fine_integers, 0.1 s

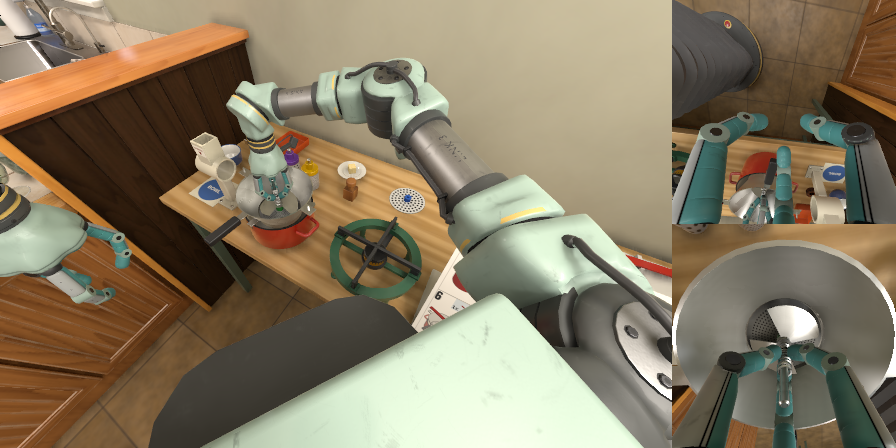R 596 -72 134, 0 0 -100, -100 6 0, 10, tips 0 -12 146, 11 7 146, -12 7 146. L 400 244 249, 0 0 -100, 28 96 0, 43, tips 0 30 146, 25 -15 146, -26 -15 147. Base. Head -24 52. Camera 96 -29 604, 56 -25 -79, -41 -91 0
59591,-7160,13393,21501,-22854,43,995,0,-1204,14621,1087,689,14648,-1201,724,14619,39998,24435,24914,-4510,-31065,-40,4329,0,2982,14610,2545,-1477,14638,-2565,-1493,14673,0,0,0,-4193,9061

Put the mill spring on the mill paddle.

59560,-7192,13142,21511,-22860,65,0,-100,-539,14319,87,332,14189,-25,64,13912,39981,24435,24923,-4508,-31060,-55,4317,0,2992,14609,2557,-1478,14632,-2571,-1506,14668,-2,1,2,-4188,9063
